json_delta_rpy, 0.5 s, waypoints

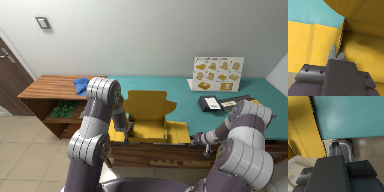R 395 -291 765, 21 41 -89, 0 -91 -42, 0. L 469 123 821, 48 -1 -88, -1 -100 0, 7. Base. Camera 24 1 1542, 72 2 -69, 3 -100 0

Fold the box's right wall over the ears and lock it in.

{"right": {"position": {"x": 4.1, "y": 15.1, "z": 55.4}, "rotation": {"roll": -0.3, "pitch": -0.2, "yaw": -0.2}}, "left": {"position": {"x": -1.1, "y": 0.0, "z": -7.2}, "rotation": {"roll": -0.2, "pitch": -0.4, "yaw": 0.0}, "grip": 0.00}}
